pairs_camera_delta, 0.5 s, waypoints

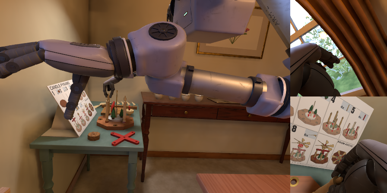R -250 -6 1083, -8 98 16, -93 -14 35, 11, tips 15 30 124, 21 57 126, 5 56 125, -12 43 56, -28 40 51. L -179 -2 265, -67 73 14, 71 57 42, 96, tips 15 12 123, 26 -105 124, 5 -106 125, -16 -106 122, -40 -102 103. Base. Camera 406, 7 -98 -20

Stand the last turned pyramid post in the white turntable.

R: position x=+0 y=+13 z=+2 grip=-11 thumb thumb_x=+2 thumb_y=+15 thumb_z=-5 index index_x=-1 index_y=-11 index_z=-4 middle middle_x=+0 middle_y=-5 middle_z=-2 ring ring_x=+0 ring_y=+0 ring_z=+0 little little_x=+0 little_y=-1 little_z=+0 | L: position x=+0 y=+0 z=+0 | base forward=+0 left=+0 turn_left=+0.0
